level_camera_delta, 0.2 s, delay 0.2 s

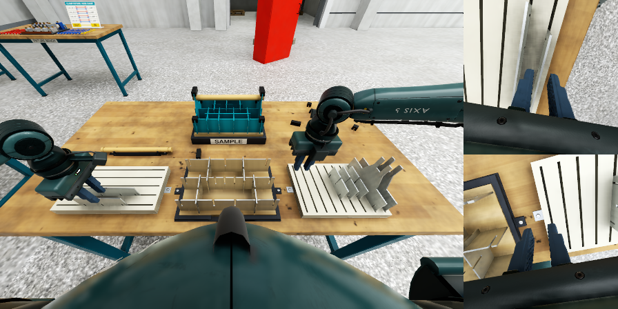R 215 388 302, 0 100 0, 100 0 0, 20. L -381 409 218, 0 100 0, 0 0 -100, 20. Base. Head 0 48. Camera 507, 0 74 67, 100 0 0

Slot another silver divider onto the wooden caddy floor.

R600509490500500500500 L500500500 B500500500
